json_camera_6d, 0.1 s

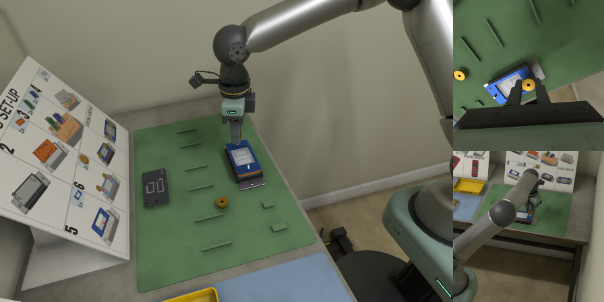R 25 -39 693, 6 75 66, 14 -66 73, 24. Camera 498, -6 -74 -67
{"arm": {"position": [0.025, -0.039, 0.693], "rotation": [-0.988, -0.051, 0.148, 0.144, -0.665, 0.733], "gripper": 0.024}}

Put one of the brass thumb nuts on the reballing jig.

{"arm": {"position": [0.028, -0.038, 0.693], "rotation": [-0.988, -0.051, 0.149, 0.145, -0.665, 0.733], "gripper": 0.017}}
